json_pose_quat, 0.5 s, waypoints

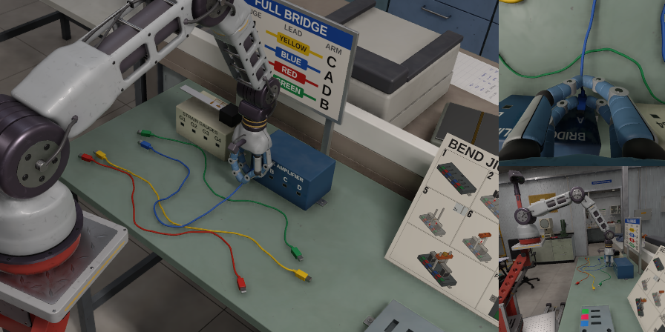R 710 -143 53, -6 1 -100, 17 99 0, 0, tips 19 -3 146, 18 6 147, -18 12 146, -18 -12 145. Base. Camera -463 -612 1141, 71 28 -64, 42 -91 6
{"arm": {"position": [0.710, -0.143, 0.053], "rotation": [0.029, -0.085, -0.996, -0.003], "gripper": 0.000, "thumb": [0.019, -0.003, 0.146], "index": [0.018, 0.006, 0.147], "middle": [-0.018, 0.012, 0.146], "ring": [-0.018, -0.012, 0.145]}, "base": [0.000, 0.000, 0.000]}

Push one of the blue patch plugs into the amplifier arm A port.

{"arm": {"position": [0.723, -0.146, 0.055], "rotation": [0.026, -0.084, -0.996, -0.003], "thumb": [0.018, 0.026, 0.125], "index": [0.018, -0.036, 0.114], "middle": [-0.018, -0.029, 0.117], "ring": [-0.018, 0.027, 0.119]}}
